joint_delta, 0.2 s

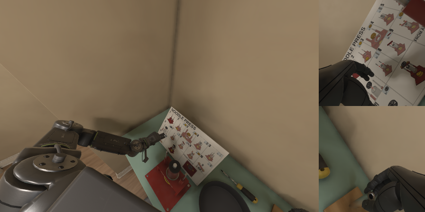R joints -25 65 -9 82 62 -17 8, 365 -529 95, 0 0 -100, 99 -12 0, 9, tips 13 27 104, 21 48 105, 4 49 105, -8 33 48, -18 34 43. L joints 34 59 -90 109 -46 -37 91, 441 180 147, 50 -2 -87, -71 57 -42, 69, tips 13 2 105, 20 -80 106, 5 -80 105, -8 -34 55, -18 -33 50. Torso joints 927. Base. Camera 127 32 800, 65 30 -70, 41 -91 0

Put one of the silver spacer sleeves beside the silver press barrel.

R403581555578531516518491t501516494i497492497m500493497r500501499l500501499 L500500500500500500500501t500500500i500500500m500499500r500500500l500500499 B500500500
